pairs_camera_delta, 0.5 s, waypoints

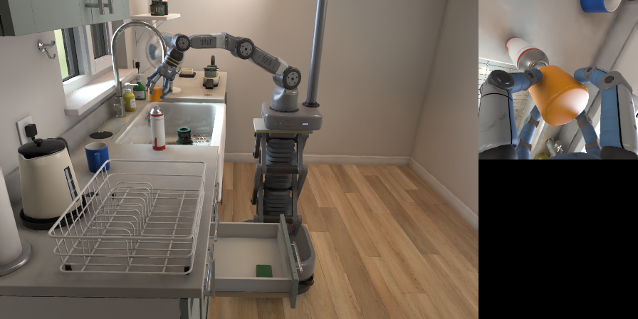R -345 -276 1493, -48 86 15, -84 -51 20, 53, tips 0 -33 122, 33 0 123, 0 33 122, -33 0 123. Camera 1035, 3 -92 -40

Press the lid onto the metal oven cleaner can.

position x=+2 y=+18 z=+3 rotation rx=+0.0 ry=+0.3 rz=-0.7 grip=-15 thumb thumb_x=+0 thumb_y=+14 thumb_z=-4 index index_x=-21 index_y=-3 index_z=-7 middle middle_x=+0 middle_y=-21 middle_z=-7 ring ring_x=+22 ring_y=-3 ring_z=-8
